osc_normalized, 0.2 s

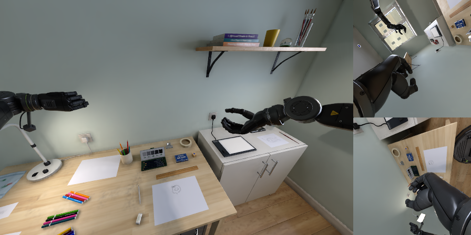R 458 -344 522, 82 57 4, 6 -1 -100, 28, tips 15 25 125, 21 68 126, 4 69 125, -12 69 122, -28 71 109. L 688 261 560, 81 -57 -13, 58 82 5, 6, tips 17 -32 106, 18 -62 108, 7 -43 74, -10 -40 66, -21 -39 60. Camera 81 -23 759, 85 -22 -48, -25 -97 0

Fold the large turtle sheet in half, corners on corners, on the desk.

[0.006, 0.064, -0.236, 0.423, 0.108, -0.165, 0.51, 0.000, 0.025, -0.006, 0.000, -0.010, -0.006, 0.000, -0.001, -0.006, 0.000, 0.000, 0.000, 0.000, 0.000, 0.000, 0.000, 0.000, 0.000, 0.000, 0.000, 0.000, 0.88, 0.000, 0.000, 0.000, 0.000, 0.000, 0.000, 0.000, 0.000, 0.000, 0.000, 0.000, 0.000, 0.000, 0.000, 0.000]
